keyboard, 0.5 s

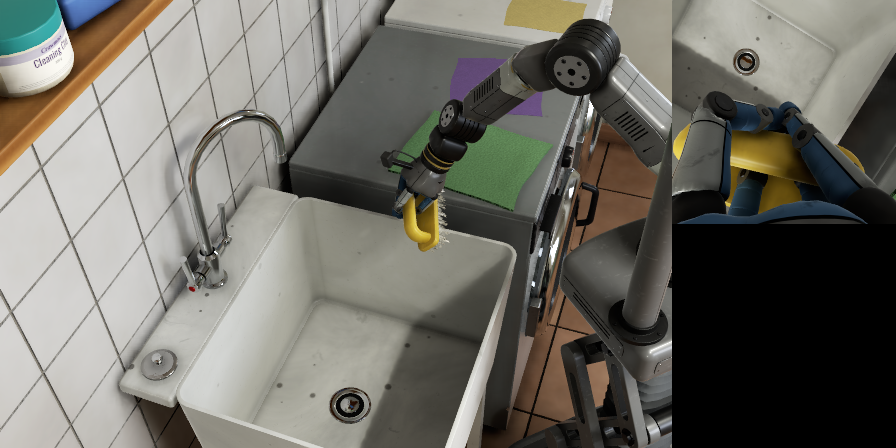R 45 1147 1174, -50 86 -7, 50 36 79, 1, tips 0 -8 113, 4 0 127, 0 7 128, -2 0 123. Camera 2127, -5 71 71, 100 7 0

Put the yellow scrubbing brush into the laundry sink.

> a41 f79 s68 q8 l1 x1 thumb 0 -2 3 index 1 0 4 middle 0 1 3 ring 0 0 3
